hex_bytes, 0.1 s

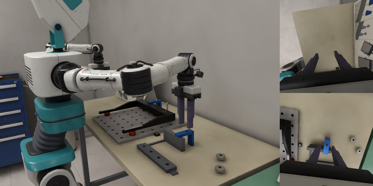R 172 370 920, 0 100 0, 48 0 -88, 44. L -274 341 1531, 0 100 0, 88 0 48, 69. Base. Camera 1337, -1 24 97, 100 5 0

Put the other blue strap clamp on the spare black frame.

814804826800800800A76800800800800800800754800800800
